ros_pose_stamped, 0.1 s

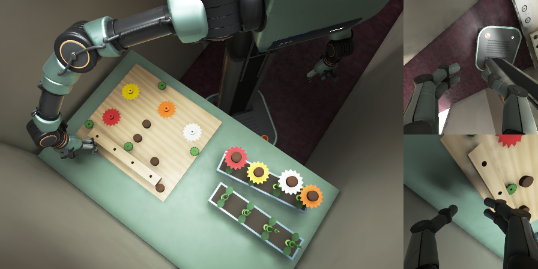R 130 -734 116, 10 12 -99, -8 99 11, 48, tips 0 -33 145, 12 32 146, -12 32 146. L 54 253 12, 0 3 -100, 1 -100 -3, 39, tips 0 29 145, 12 -28 147, -12 -28 147. Base. Camera 449 -390 1168, -24 8 -97, 28 96 1
right_pose: {position: {x: 0.1298, y: -0.7344, z: 0.1162}, orientation: {x: -0.036, y: 0.996, z: 0.056, w: 0.052}}
right_gripper: {position: 0.0480}
right_thumb: {thumb_x: 0.0000, thumb_y: -0.0330, thumb_z: 0.1452}
right_index: {index_x: 0.0115, index_y: 0.0321, index_z: 0.1465}
right_middle: {middle_x: -0.0115, middle_y: 0.0322, middle_z: 0.1464}
left_pose: {position: {x: 0.0543, y: 0.2534, z: 0.0119}, orientation: {x: -1.000, y: -0.006, z: -0.002, w: 0.014}}
left_gripper: {position: 0.0395}
left_thumb: {thumb_x: 0.0000, thumb_y: 0.0288, thumb_z: 0.1454}
left_index: {index_x: 0.0115, index_y: -0.0278, index_z: 0.1467}
left_middle: {middle_x: -0.0115, middle_y: -0.0278, middle_z: 0.1467}
base: {forward: 0.0000, left: 0.0000, turn_left: 0.000}

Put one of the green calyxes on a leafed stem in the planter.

right_pose: {position: {x: 0.0750, y: -0.7406, z: 0.1038}, orientation: {x: 0.017, y: 0.998, z: 0.040, w: 0.039}}
right_gripper: {position: 0.0485}
right_thumb: {thumb_x: 0.0000, thumb_y: -0.0330, thumb_z: 0.1451}
right_index: {index_x: 0.0115, index_y: 0.0323, index_z: 0.1464}
right_middle: {middle_x: -0.0115, middle_y: 0.0323, middle_z: 0.1463}
left_pose: {position: {x: 0.0542, y: 0.2534, z: 0.0119}, orientation: {x: -1.000, y: -0.006, z: -0.002, w: 0.014}}
left_gripper: {position: 0.0397}
left_thumb: {thumb_x: 0.0000, thumb_y: 0.0294, thumb_z: 0.1461}
left_index: {index_x: 0.0115, index_y: -0.0280, index_z: 0.1470}
left_middle: {middle_x: -0.0115, middle_y: -0.0280, middle_z: 0.1470}
base: {forward: -0.0001, left: -0.0001, turn_left: 0.000}
